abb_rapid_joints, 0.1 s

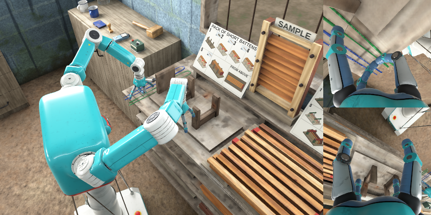R joints 122 38 -105 84 127 -75 -31, 476 -80 1064, 0 0 -100, 0 100 0, 126, tips 0 -73 123, 72 0 123, 0 72 123, -72 0 123. L joints 93 80 -115 107 -83 55 -35, 424 404 859, 1 1 -100, 27 -96 0, 0, tips 0 5 111, 86 0 116, 0 -6 111, -86 0 116. Torso joints 426. Base. Camera 119 -937 2093, 21 67 -71, 93 -36 -6
T_ROB_R: MoveAbsJ [121.9,38.1,-105.1,84.2,127.1,-74.9,-31.2], vmax, fine, tool0;
T_ROB_R: g_MoveTo 126.1;
T_ROB_R: Set_thumb [0.0,-72.6,123.2];
T_ROB_R: Set_index [72.4,0.0,123.3];
T_ROB_R: Set_middle [0.0,72.4,123.3];
T_ROB_R: Set_ring [-72.4,0.0,123.3];
T_ROB_L: MoveAbsJ [92.8,79.7,-114.8,106.5,-82.7,55.4,-35.3], vmax, fine, tool0;
T_ROB_L: g_MoveTo 0.0;
T_ROB_L: Set_thumb [0.0,5.1,110.9];
T_ROB_L: Set_index [85.6,0.0,116.4];
T_ROB_L: Set_middle [0.0,-6.0,110.6];
T_ROB_L: Set_ring [-86.2,0.0,116.1];
Set_torso [426.4];
Set_base [0.0,0.0,0.0];

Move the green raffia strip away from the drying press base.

T_ROB_L: g_MoveTo 17.6;
T_ROB_L: Set_thumb [0.0,17.1,111.9];
T_ROB_L: Set_index [94.5,0.0,109.4];
T_ROB_L: Set_middle [0.0,-17.0,111.6];
T_ROB_L: Set_ring [-95.2,0.0,109.1];
